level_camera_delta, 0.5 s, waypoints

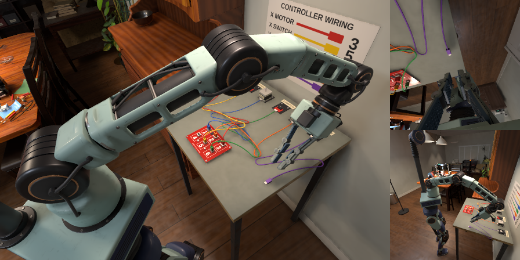R 187 567 374, -53 80 -29, 48 0 -88, 18. Base. Camera 1507, -9 73 68, 99 12 0

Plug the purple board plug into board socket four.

R499570501500500500500 B500500500
